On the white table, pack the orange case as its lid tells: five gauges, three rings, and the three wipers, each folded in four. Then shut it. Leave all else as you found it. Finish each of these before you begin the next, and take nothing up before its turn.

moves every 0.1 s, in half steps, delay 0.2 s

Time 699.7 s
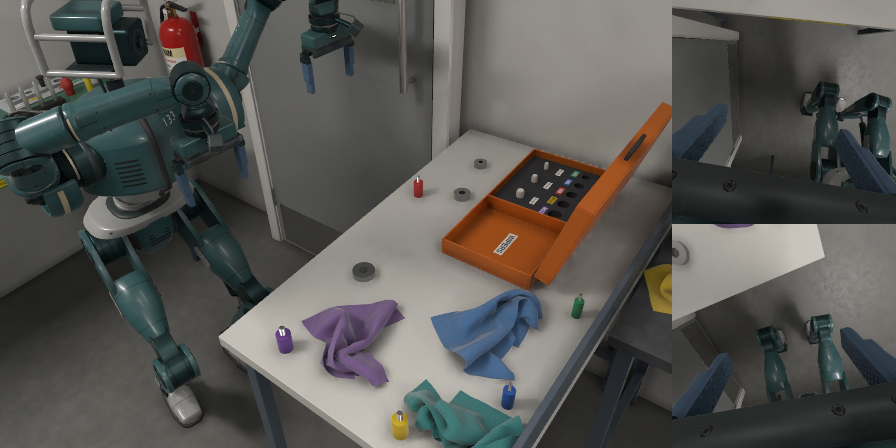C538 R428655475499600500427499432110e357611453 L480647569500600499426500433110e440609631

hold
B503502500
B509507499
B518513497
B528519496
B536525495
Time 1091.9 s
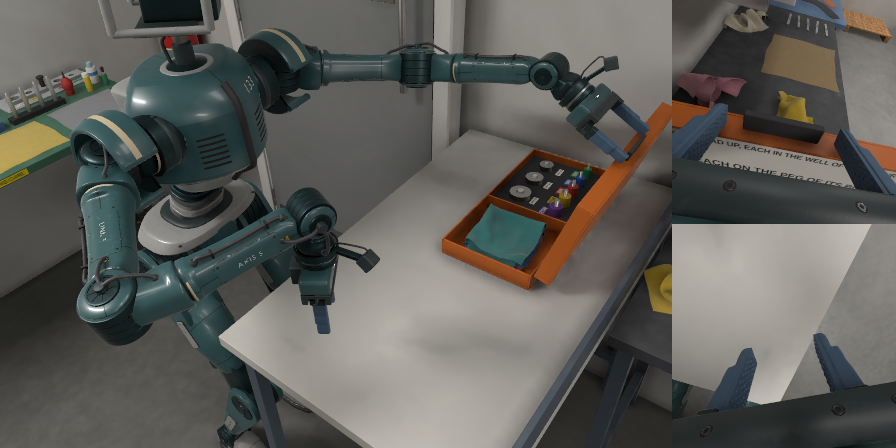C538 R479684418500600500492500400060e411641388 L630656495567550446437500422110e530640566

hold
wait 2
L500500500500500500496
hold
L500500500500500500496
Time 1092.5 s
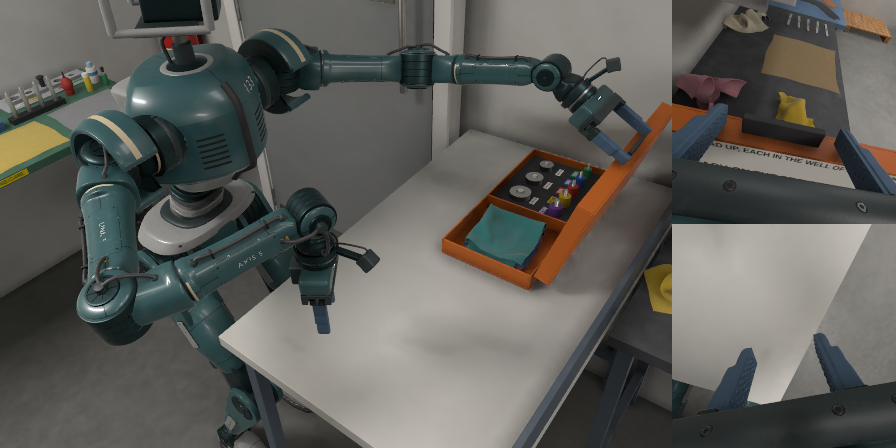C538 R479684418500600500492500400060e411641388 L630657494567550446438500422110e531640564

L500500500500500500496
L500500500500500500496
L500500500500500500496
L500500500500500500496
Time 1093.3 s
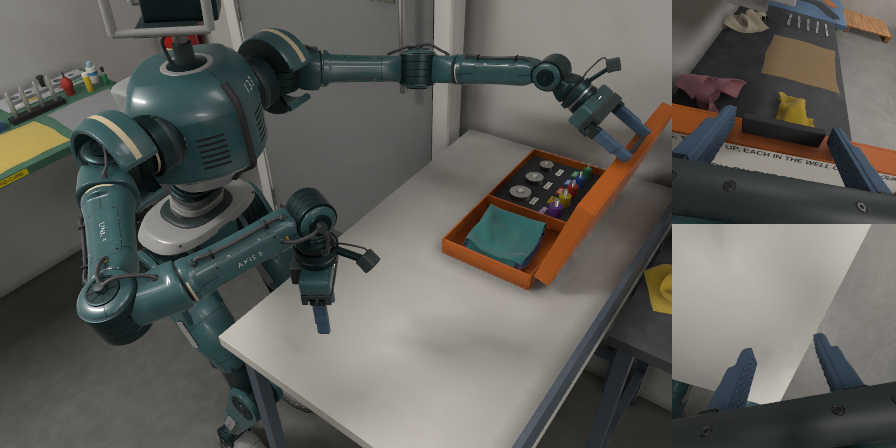C538 R479684418500600500492500400060e411641388 L630657494567550446438500422091e531640564

L500500500500500500496
L500500500500500500496
L500500500500500500496
L500500500500500500496
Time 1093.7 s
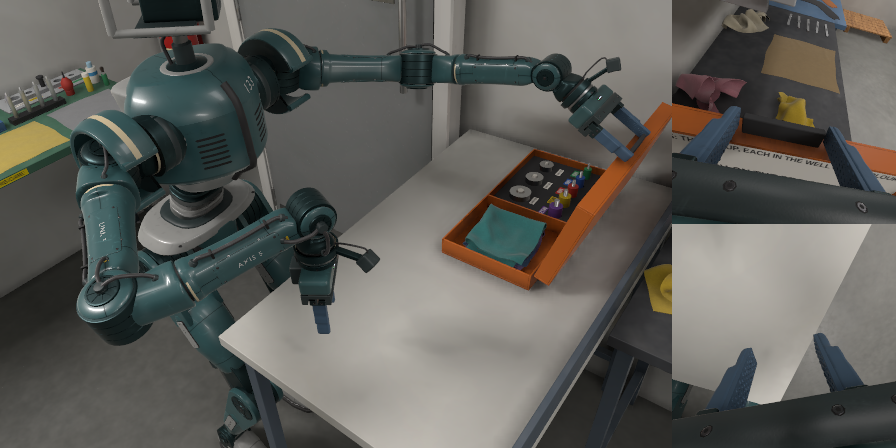C538 R479684418500600500492500400060e411641388 L630657494567550446438500422086e531640564

L500500500500500500496
L500500500500500500496
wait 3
L496498505e500492512
L489496509
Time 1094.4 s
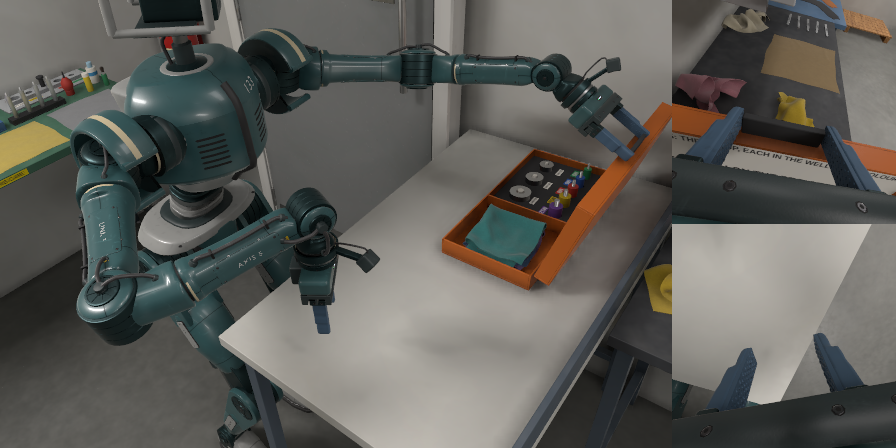C538 R479684418500600500492500400060e411641388 L630657494567550446437500422080e531640564

L483494514501500502500
L477492520
L472492523
L468492525504498502500
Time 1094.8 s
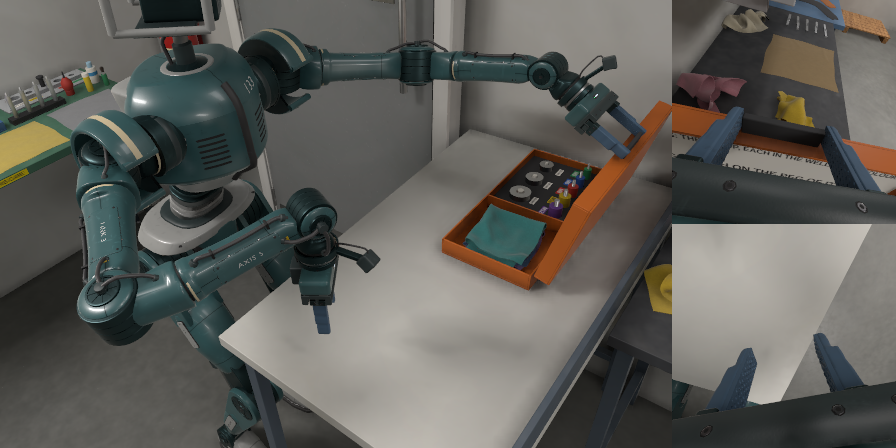C538 R479684419500600500492500400060e411641388 L628656496567550445437499422080e530639568

L467494528
L466494529502498503500
L466496529502498503500
L464498530502498503500
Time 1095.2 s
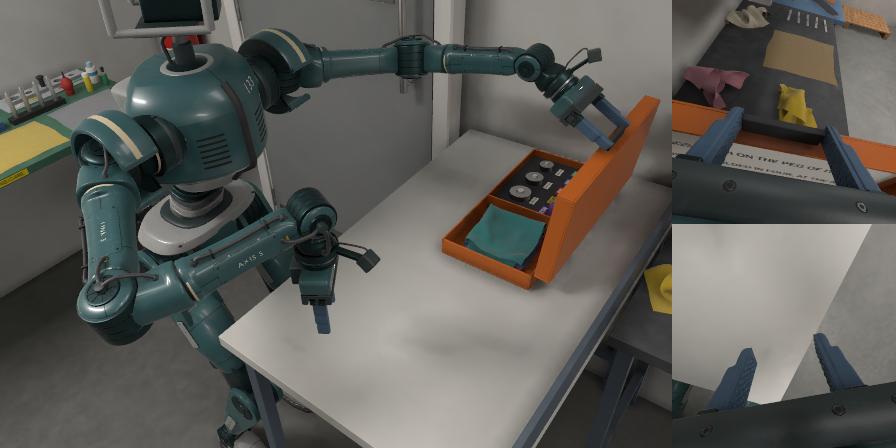C538 R479684419500600500492500400060e411641388 L622654501566551446437500422080e528639578

L464500530502498503500
L465502527502498503500
L465502527502498503500
L465504527502498503500
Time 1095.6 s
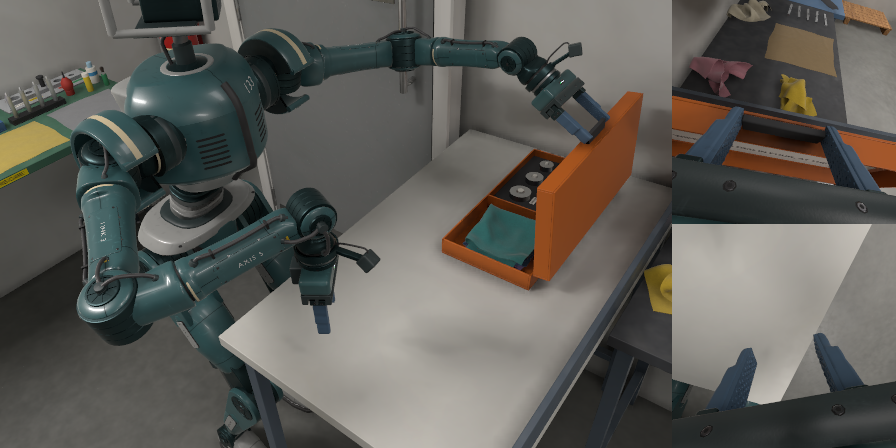C538 R479684419500600500492500400060e411641388 L614653508566553446437500422080e524638588

L465506527502498503500
L465508527502498503500
L465510527502498503500
L465512527
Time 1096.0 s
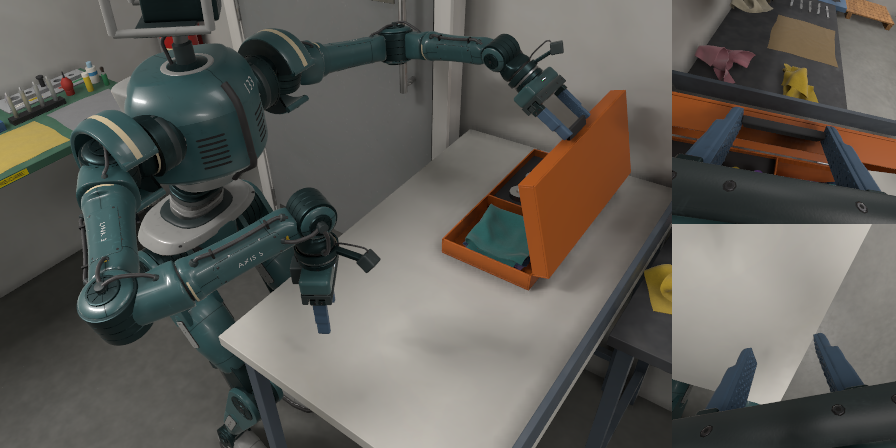C538 R479684419500600500492500400060e411641388 L606655514565555447437500422080e519637597

L466512526502500503500
L469512522
L472512520501498502500
L475512516501498502500
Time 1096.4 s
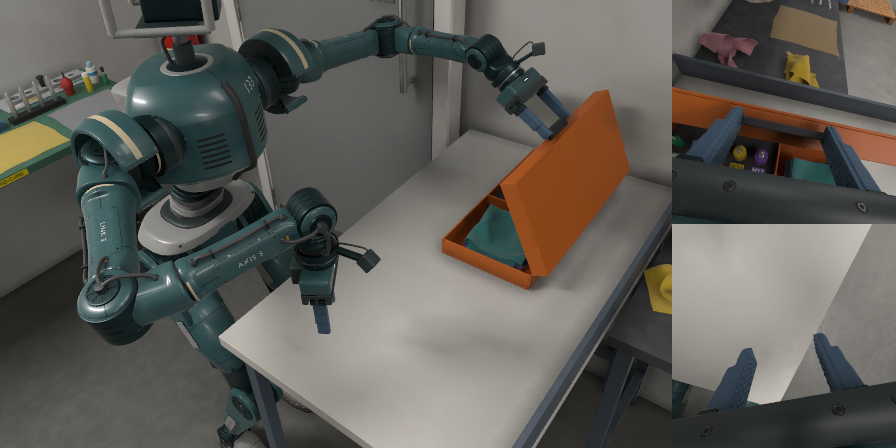C538 R479684419500600500492500400060e411641388 L599658520564557448437500422080e514635604

L480510514
L484506509
L491502505
hold
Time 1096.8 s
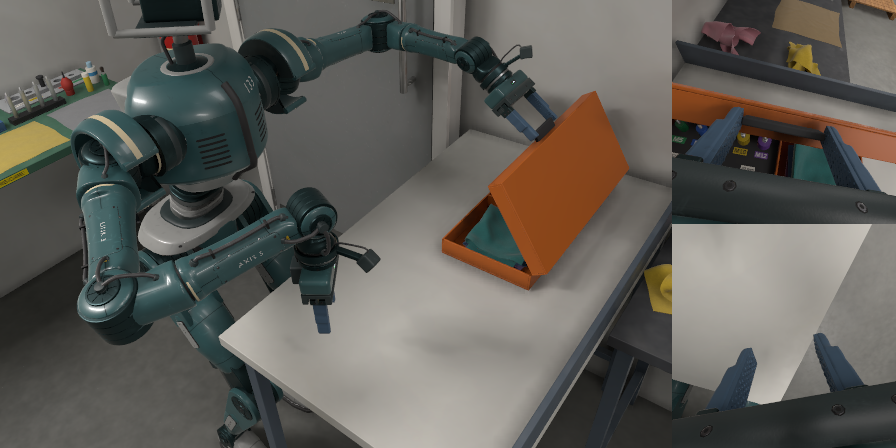C538 R479684419500600500492500400060e411641388 L594661524563558448437499422080e510633609

hold
L492502502501500502500
L488506507
L482512513501498502500
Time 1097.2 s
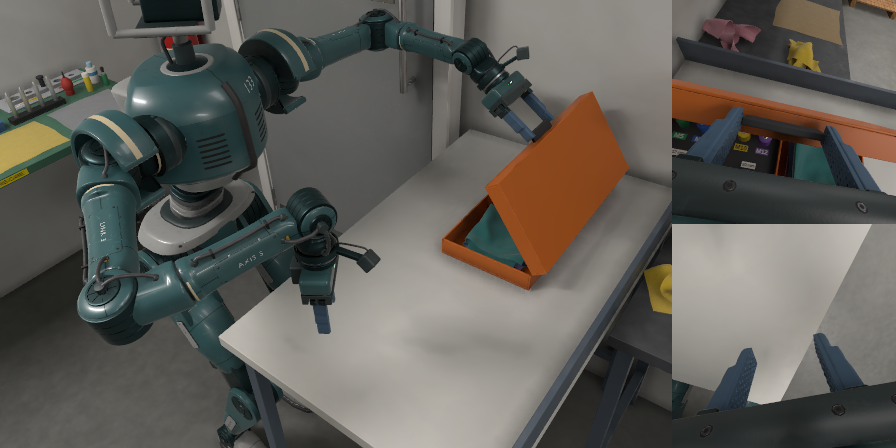C538 R479684419500600500492500400060e411641388 L593662525563558449437499422080e509633610

L477516516501498502500
L472522520
L471524521504498502500
L472526520504500502500
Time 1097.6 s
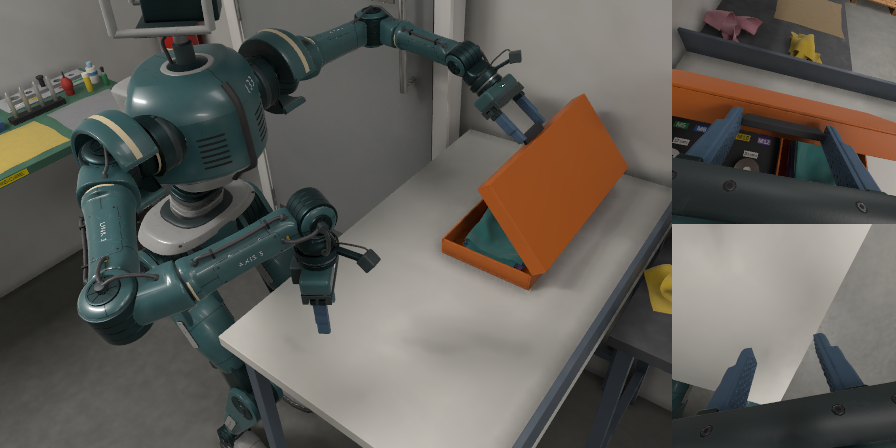C538 R479684419500600500492500400060e411641388 L589665528563559449437499422080e506631613

L472528520503500501500
L472530520503500501500
L474532519504500502500
L476532518
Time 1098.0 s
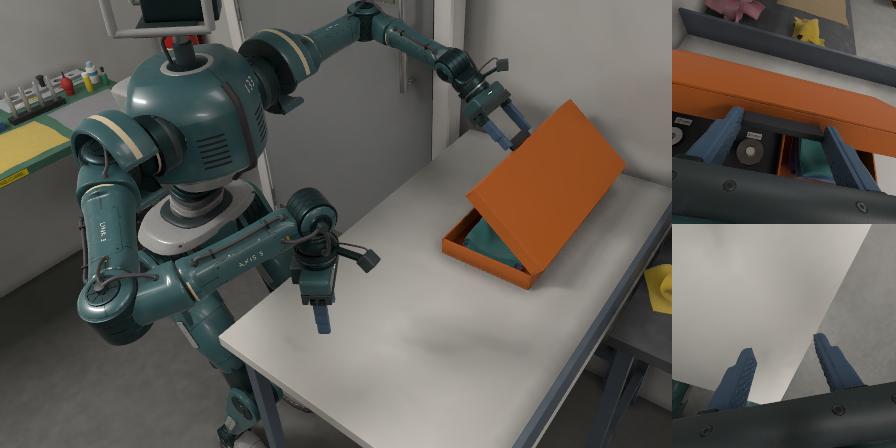C538 R479684419500600500492500400060e411641388 L583672533562561450437499422080e501628617

L476534518501498502500
L477534516502498503500
L478536515
L478536515502498503500
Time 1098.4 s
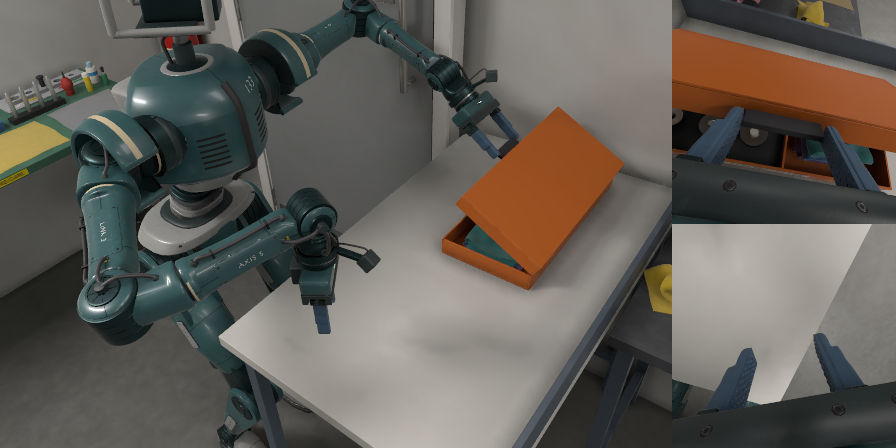C538 R479684419500600500492500400060e411641388 L578680537561562450437500422080e498626619

L480538514
L482538513
L484536512504498502500
L485534511
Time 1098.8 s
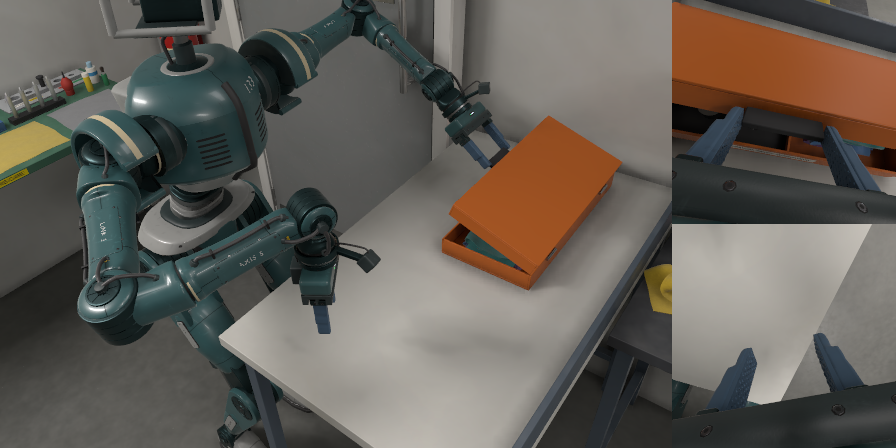C538 R479684419500600500492500400060e411641388 L575688540560564451437499422080e497625620

L487534510
L488528507501498502500
L490526506
L490522506502498503500
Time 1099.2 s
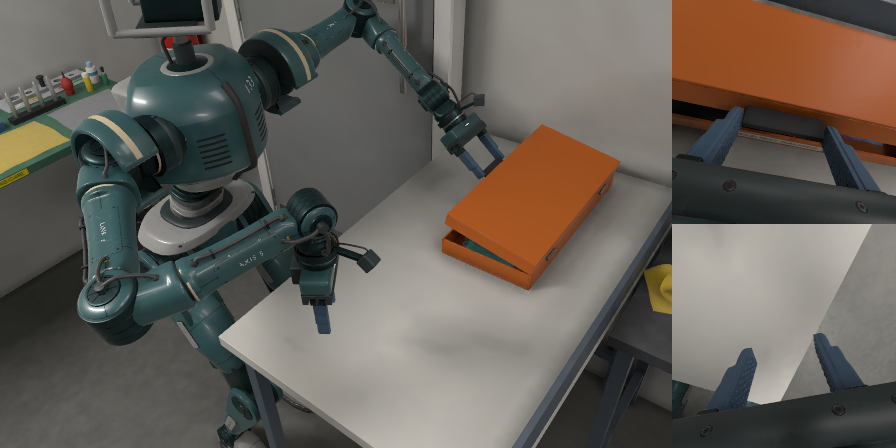C538 R479684418500600500492500400060e411641388 L573696541559565452437500422080e497626619

L491516505
L493514504
L493510504
hold
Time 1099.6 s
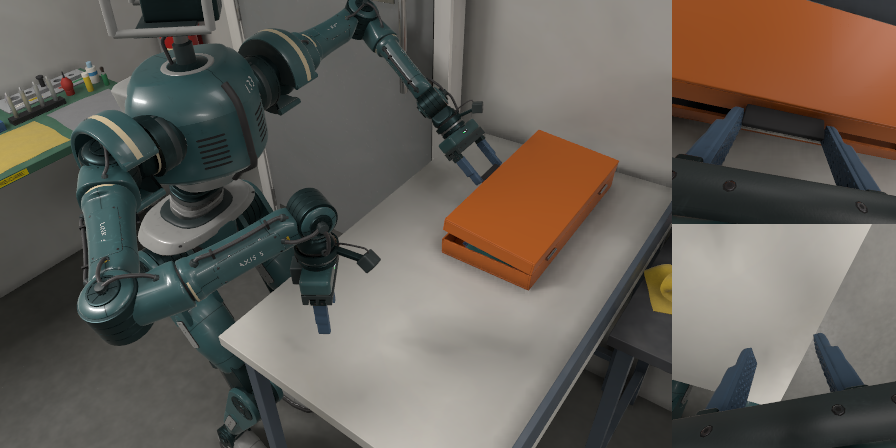C538 R479684418500600500492500400060e411641388 L572701542558566452437500422080e498627619

hold
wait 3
L495502503
L497506502
L497508502
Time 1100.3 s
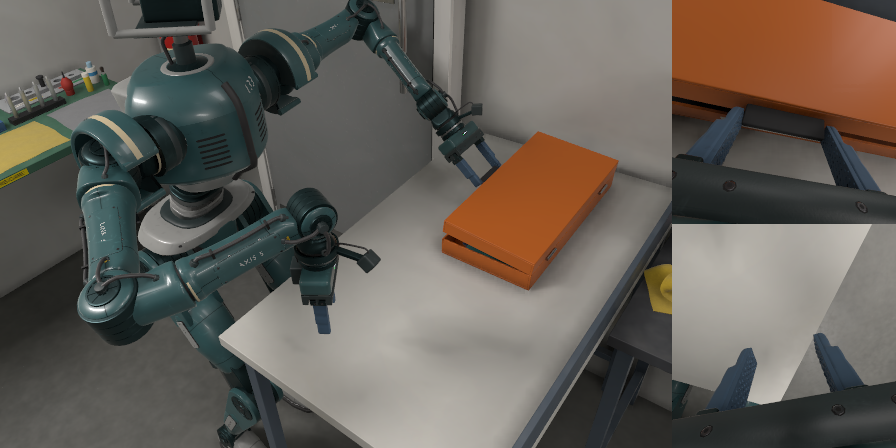C538 R479684418500600500492500400060e411641388 L572702542558566452437500422080e498628619

R498500501 L497508502
L498508501
L498508501
hold
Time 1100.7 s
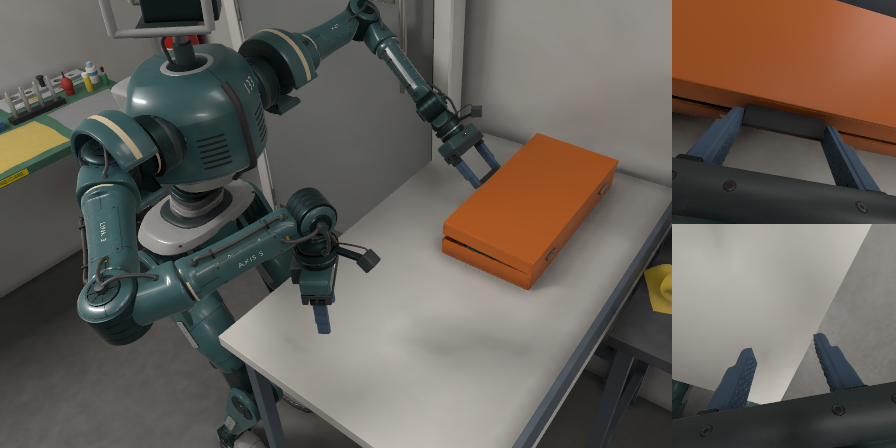C538 R479684419500600500492500400060e411641388 L572703542558566452437500422080e499628618

hold
hold
hold
L498502501
L498504501
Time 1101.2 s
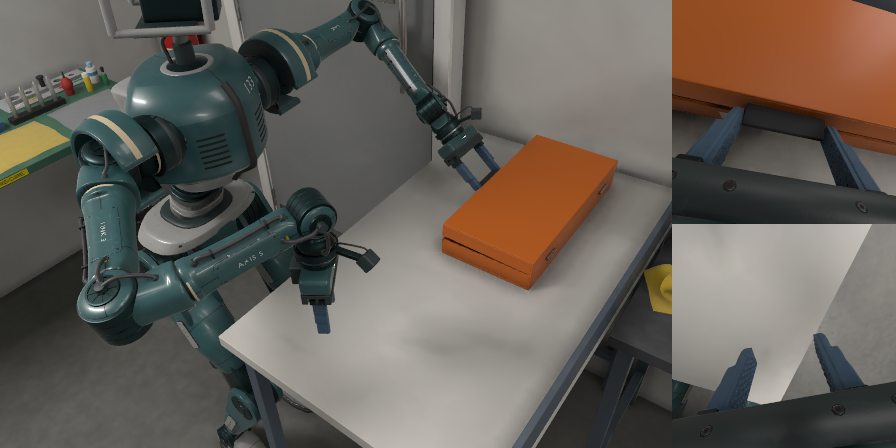C538 R479684419500600500492500400060e411641388 L572704543558566453437499422080e499628618

L500504500
L500504500
L500504500
L500504500
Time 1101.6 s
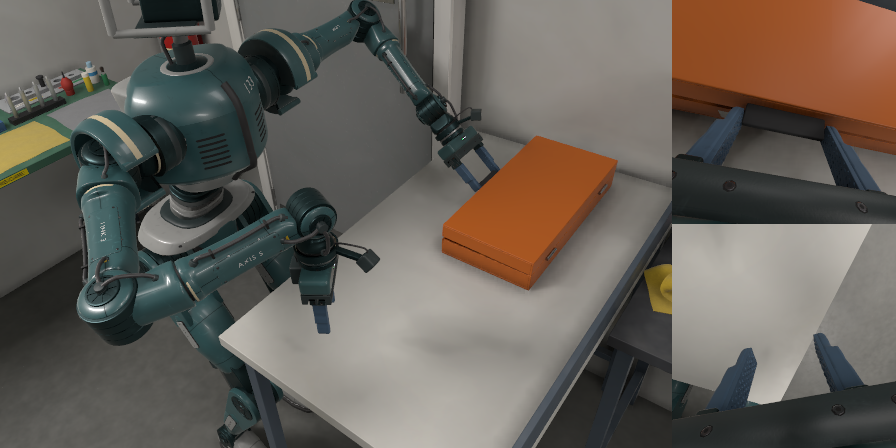C538 R479684419500600500492500400060e411641388 L572705543558566453437499422080e499629618

L500504500
L500504500
L500504500
L500504500
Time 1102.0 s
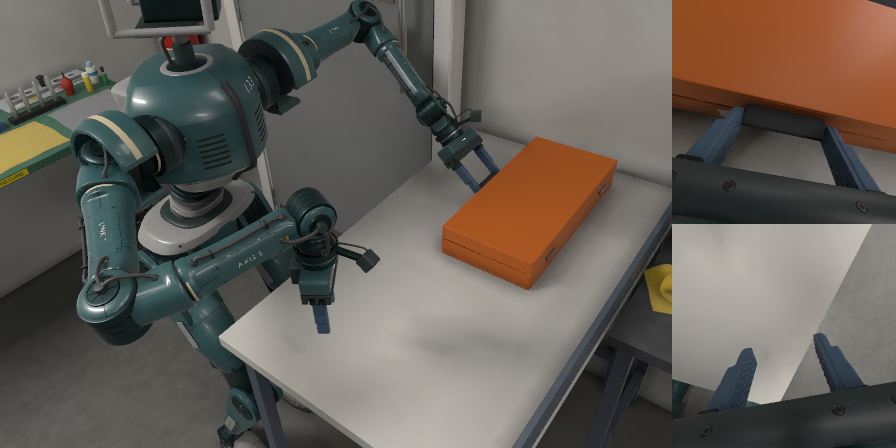C538 R479684419500600500492500400060e411641388 L572706543558566453437499422080e499629618

L500504500
L500504500
L500506500
L500508500
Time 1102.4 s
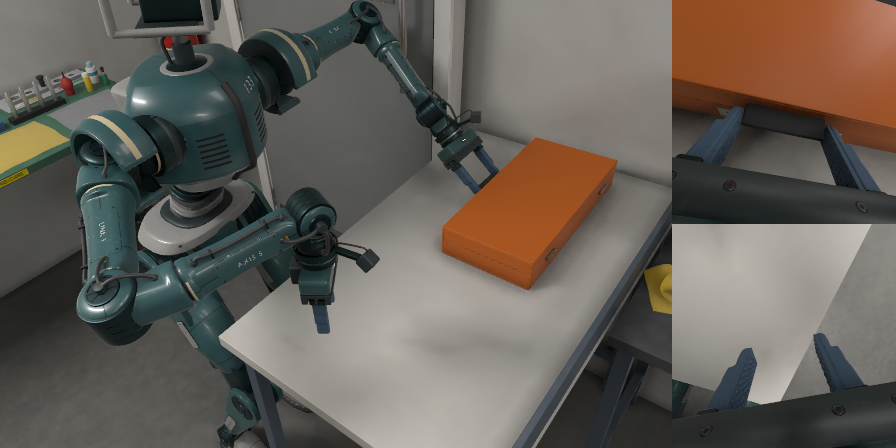C538 R479684419500600500492500400060e411641388 L571707543558566453437499422080e500629618

L500510500
L500500500
hold
hold
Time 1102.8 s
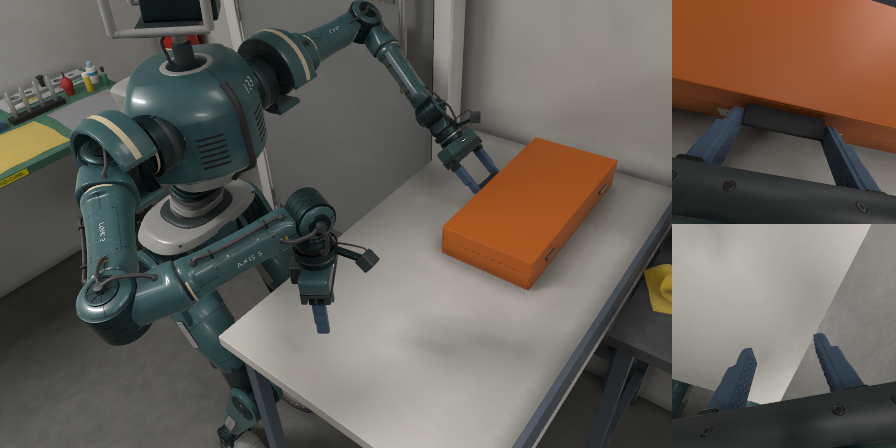C538 R479684419500600500492500400060e411641388 L571707543559566452437500422080e500629618

hold
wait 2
L500502500500500500525
hold
hold
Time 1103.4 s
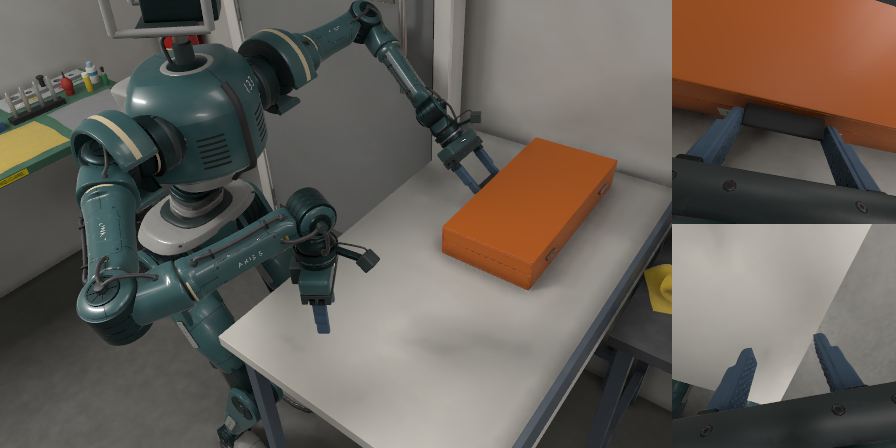C538 R479684419500600500492500400060e411641388 L571707543558566453437499422080e500629618

hold
hold
hold
hold
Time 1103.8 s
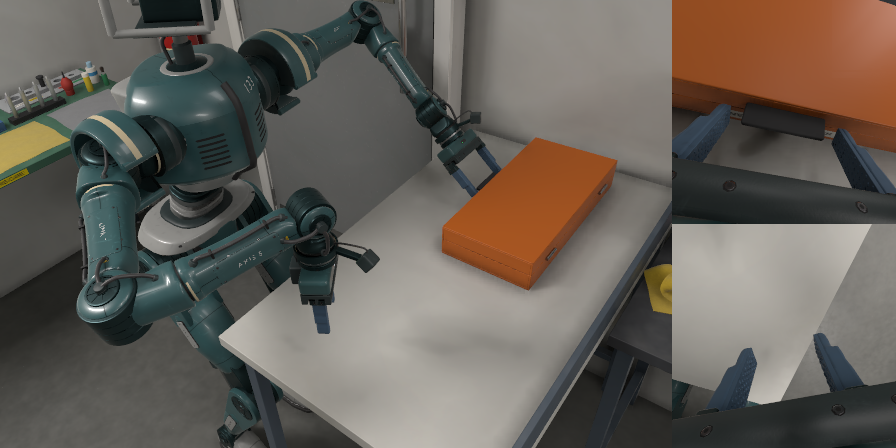C538 R479684419500600500492500400060e411641388 L571707543558566453437499422105e500629618

hold
L492490507
L484478512
L478468510504498502500
L478462506506498506500
L480456497507500508500
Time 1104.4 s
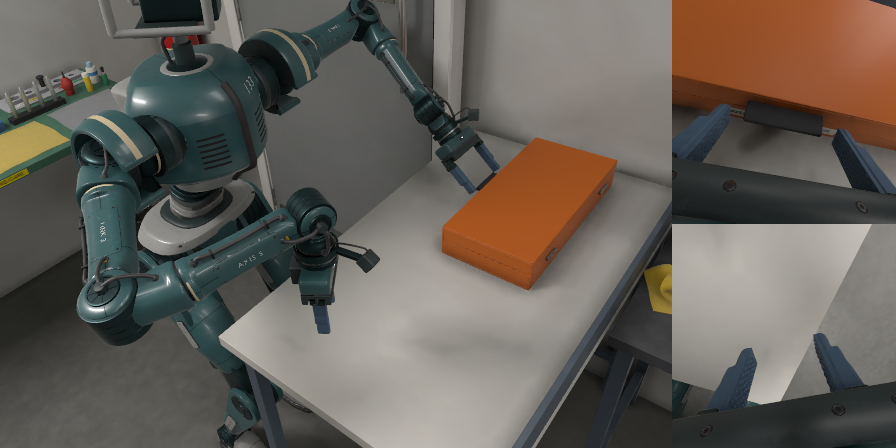C538 R479684419500600500492500400060e411641388 L570705544558566453437500422105e498627619

L481454490507500508500
L480454486508500509500
L480454486508500509500
L479458484509502511500
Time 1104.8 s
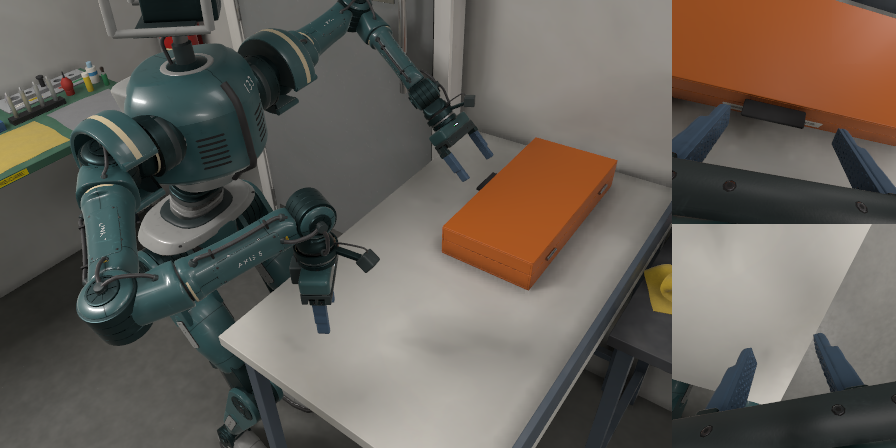C538 R479684419500600500492500400060e411641388 L565695544555571456438500422105e494622621

L479460480509502511500
L476464474511500512500
L473466472511500512500
L472468470510500513500
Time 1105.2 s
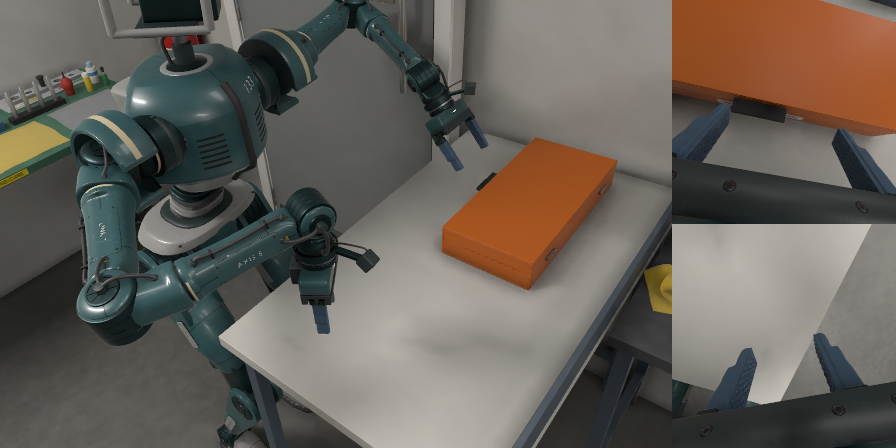C538 R479684419500600500492500400060e411641388 L560686540549578461437500422105e494621621

L474468471510500513500
L474468471510500513500
L473468472511500512500
L479478480509500508500
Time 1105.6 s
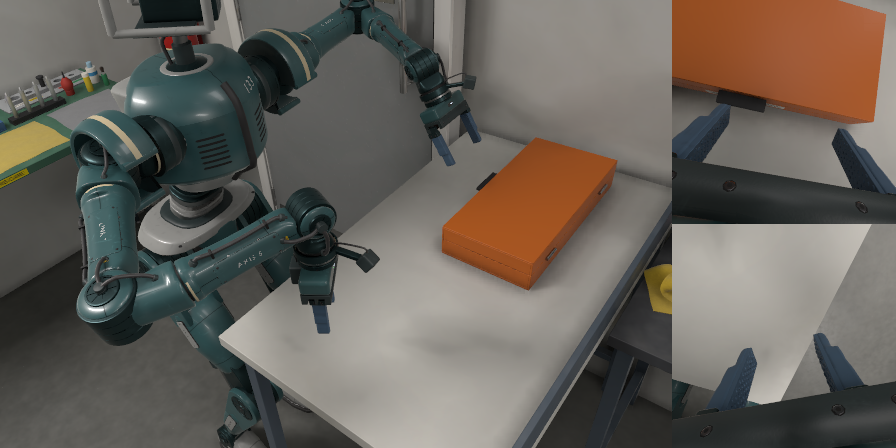C538 R479684419500600500492500400060e411641388 L554679534541585467437500422105e498625619

L486484487506500506500
L494492494
L499498498501500502500
hold
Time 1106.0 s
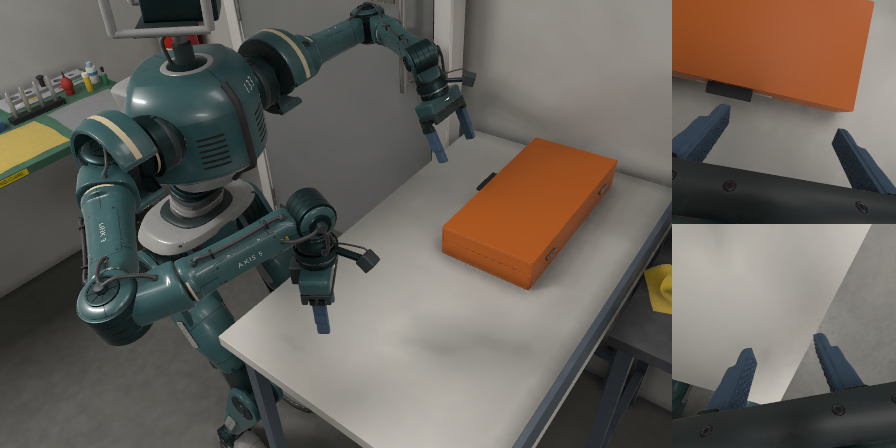C538 R479684419500600500492500400060e411641388 L550673529535590473437501422105e504630614

hold
hold
hold
hold
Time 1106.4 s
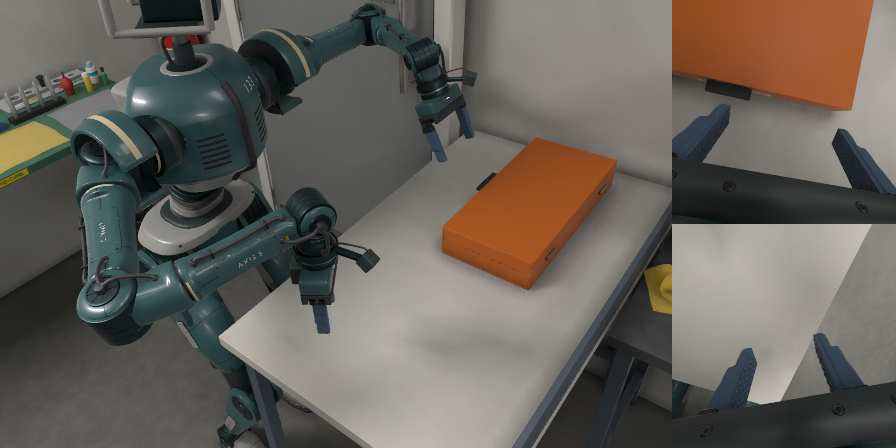C538 R479684419500600500492500400060e411641388 L549673529534590473437501422105e505630614

hold
hold
hold
hold
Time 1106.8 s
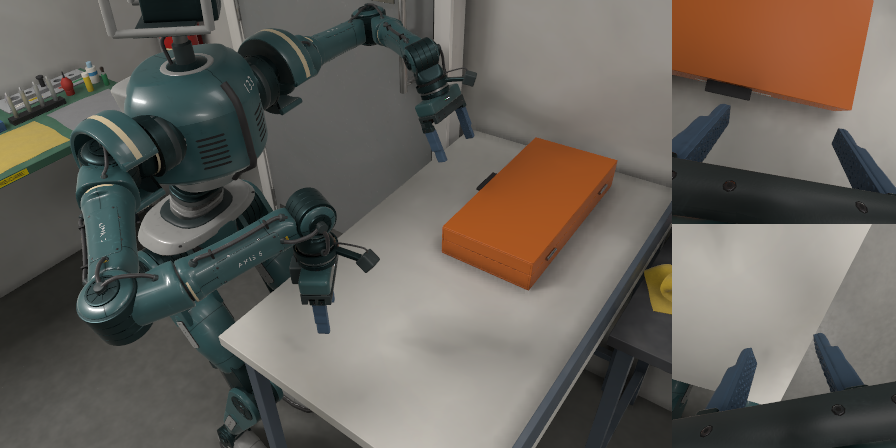C538 R479684419500600500492500400060e411641388 L549673529534590473437501422105e505630614

hold
hold
hold
hold
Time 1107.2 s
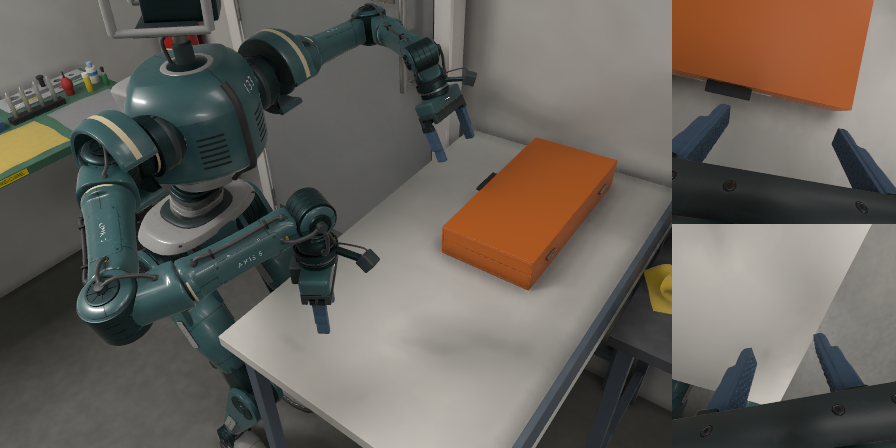C538 R479684419500600500492500400060e411641388 L549673529534590473437501422105e505630614

done
